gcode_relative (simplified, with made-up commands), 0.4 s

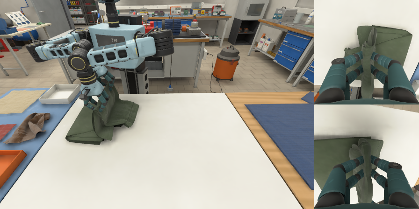R 319 80 166, -11 30 -95, -33 89 32, 3, tips 18 -9 128, 19 11 129, -19 12 130, -19 -9 128. L 476 139 165, -2 4 -100, 34 -94 -4, 3, tips 18 10 128, 19 -9 128, -19 -10 129, -19 10 129. Base. Camera 849 556 571, -73 -27 -62, -34 94 -1

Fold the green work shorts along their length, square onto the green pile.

T1 G91 G1 X7.2 Y-19.2 Z-14.8 A0.7 B0.1 C-0.1 S0.0
T2 G91 G1 X6.5 Y-19.9 Z-15.0 A0.6 B0.3 C0.0 S0.0
